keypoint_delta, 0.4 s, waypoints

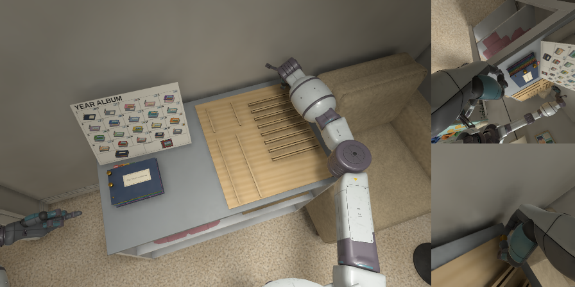R 364 1064 868, 1 100 1, 60 -1 80, 5, tips 24 40 133, 27 74 135, 9 55 83. L -528 907 169, 94 -18 29, -17 -98 -5, 0, tips 44 -96 117, 40 -136 150, 8 -50 80. Base. Camera 1080, 0 90 44, 100 0 0

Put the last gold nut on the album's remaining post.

R448465460505499503494499499t500502499i501497499m500500501 L500500499500499500500499500t500499500i500500500m500500500 B500500500
